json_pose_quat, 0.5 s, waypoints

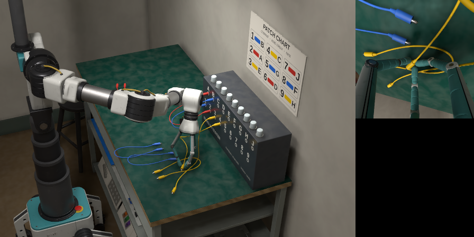R 529 -361 10, -25 -32 -91, 87 -49 -7, 11, tips 0 -15 199, 5 5 196, -11 7 199. Base. Camera -80 -1931 1489, 28 76 -59, 94 -35 0
{"arm": {"position": [0.529, -0.361, 0.010], "rotation": [0.074, 0.839, 0.502, -0.196], "gripper": 0.011, "thumb": [0.000, -0.015, 0.199], "index": [0.005, 0.005, 0.196], "middle": [-0.011, 0.007, 0.199]}, "base": [0.000, 0.000, 0.000]}

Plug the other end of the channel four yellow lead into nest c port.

{"arm": {"position": [0.527, -0.364, -0.005], "rotation": [0.074, 0.839, 0.502, -0.198], "gripper": 0.009, "thumb": [0.000, -0.015, 0.198], "index": [0.008, 0.005, 0.197], "middle": [-0.004, 0.002, 0.198]}}
